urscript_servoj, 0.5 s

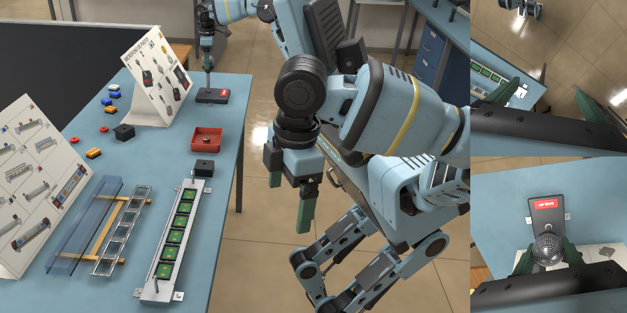R joints 21 137 -45 65 -20 74 144, 327 -743 1016, 1 -1 -100, 27 96 -1, 50. L joints 16 136 41 90 -45 103 -151, 440 345 1174, 0 0 -100, 0 100 0, 110. Torso joints 325. Base. Camera 679 820 1604, -25 -80 -55, -96 28 1
servoj([0.3581, 2.3854, -0.7882, 1.1281, -0.3414, 1.2981, 2.5134]) # right
rq_move(139) # right
servoj([0.2773, 2.3723, 0.7175, 1.5716, -0.7867, 1.7938, -2.6341]) # left
rq_move(0) # left
set_torso([0.325])
set_base([0.000, 0.000, 0.0000])

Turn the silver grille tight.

servoj([0.3638, 2.3927, -0.7910, 1.1370, -0.3421, 1.2893, 2.5158]) # right
rq_move(88) # right
set_base([0.000, 0.000, 0.0003])
